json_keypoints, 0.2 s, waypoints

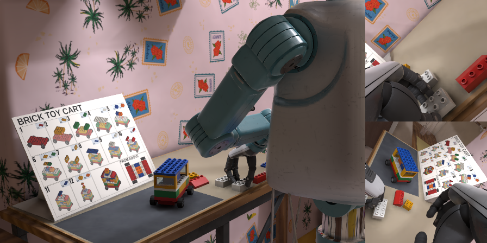R 461 -201 207, 0 0 -100, 50 87 0, 17, tips 17 24 106, 17 69 108, 6 43 74. L 370 -93 33, 0 0 -100, -100 1 0, 25, tips 15 -26 124, 24 -66 125, 5 -66 125. Base. Camera -529 1146 585, 66 -72 -23, -74 -67 -2
{"right": {"points": [460.6, -200.5, 326.6, 451.6, -216.8, 206.6, 470.2, -184.6, 206.6], "thumb": [16.8, 24.1, 106.4], "index": [16.9, 69.4, 107.9], "middle": [6.2, 43.3, 73.7]}, "left": {"points": [370.6, -92.5, 152.9, 347.9, -92.6, 32.9, 393.1, -93.0, 32.9], "thumb": [15.2, -25.7, 124.0], "index": [23.7, -66.0, 125.5], "middle": [5.1, -65.8, 125.4]}, "base": [0.0, 0.0, 0.000]}

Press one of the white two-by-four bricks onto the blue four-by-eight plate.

{"right": {"points": [460.6, -200.4, 326.6, 451.5, -216.9, 206.6, 470.3, -184.4, 206.6], "thumb": [16.8, 24.0, 106.4], "index": [16.9, 69.2, 107.8], "middle": [6.2, 43.3, 73.8]}, "left": {"points": [375.1, -84.1, 181.9, 359.7, -83.1, 61.9, 390.2, -85.8, 61.9], "thumb": [18.6, -61.0, 109.9], "index": [21.3, -47.4, 119.3], "middle": [4.9, -48.3, 118.0]}, "base": [0.1, -0.2, 0.000]}
